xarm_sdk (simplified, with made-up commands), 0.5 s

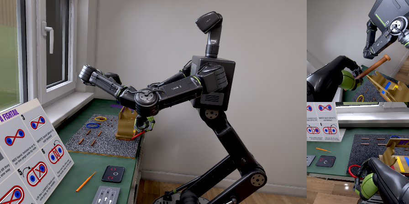R 319 198 101, -13 59 -80, 94 -19 -29, 0, tips 18 36 106, 19 54 108, 6 44 67, -10 41 60, -22 40 54. L 485 57 259, -21 -54 -81, 38 72 -58, 9, tips 15 -34 124, 23 -59 125, 6 -58 125, -10 -43 56, -22 -42 51. Base. Camera 285 1239 515, 1 -97 -24, -99 -3 10
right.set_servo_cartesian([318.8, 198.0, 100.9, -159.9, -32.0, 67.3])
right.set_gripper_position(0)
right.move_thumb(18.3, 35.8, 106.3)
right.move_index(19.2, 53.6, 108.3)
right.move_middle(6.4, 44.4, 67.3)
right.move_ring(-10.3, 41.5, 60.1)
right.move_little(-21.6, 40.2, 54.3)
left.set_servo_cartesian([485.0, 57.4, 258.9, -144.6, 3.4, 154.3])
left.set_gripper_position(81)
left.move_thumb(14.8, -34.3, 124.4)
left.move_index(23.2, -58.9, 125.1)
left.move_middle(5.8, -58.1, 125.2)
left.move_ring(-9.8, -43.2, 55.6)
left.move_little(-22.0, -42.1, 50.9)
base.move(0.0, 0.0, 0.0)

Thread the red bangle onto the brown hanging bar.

right.set_servo_cartesian([250.7, 182.7, 188.0, -131.1, -39.2, 65.4])
right.move_thumb(18.3, 39.3, 105.3)
right.move_index(19.7, 49.3, 105.3)
right.move_middle(6.4, 44.4, 65.9)
right.move_ring(-10.3, 42.4, 58.0)
right.move_little(-21.6, 41.2, 53.3)
left.set_servo_cartesian([485.0, 57.6, 258.6, -144.6, 3.4, 154.3])
left.set_gripper_position(0)
left.move_thumb(15.4, -46.0, 120.4)
left.move_index(22.4, -53.7, 123.5)
left.move_middle(6.0, -51.8, 122.4)
left.move_ring(-9.9, -43.4, 55.5)
left.move_little(-21.3, -41.3, 51.6)
base.move(0.0, 0.1, 0.0)
